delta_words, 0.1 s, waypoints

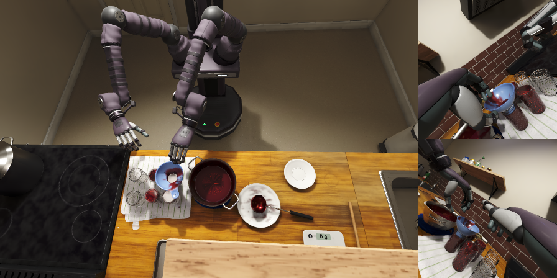R -372 818 328, 37 74 -56, 40 -67 -62, 0, tips 71 108 89, 22 80 119, 5 84 127, -13 77 120, -31 68 103. L -194 818 272, -22 84 -50, 32 55 77, 33, tips 15 -18 140, 21 -66 141, 4 -66 141, -12 -66 136, -27 -69 121. Camera 1003, -6 92 39, 100 7 0

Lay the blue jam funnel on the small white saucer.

R up 1 open 1t500500500i500500500m500500500r500500500l500500499 L left 15 up 1 away 5 tipaway 1 tipright 1 open 1t500500500i500500500m500500500l500500500
